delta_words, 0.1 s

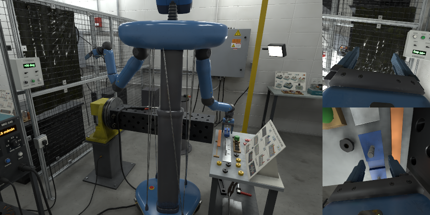R 607 756 1607, 0 100 -1, -95 0 30, 67. L -591 121 1695, -76 42 49, -54 0 -84, 94. Base. Camera 791, 0 31 95, 100 -1 0

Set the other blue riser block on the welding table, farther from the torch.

R down 1 tipaway 0 close 39 L right 0 B500500500
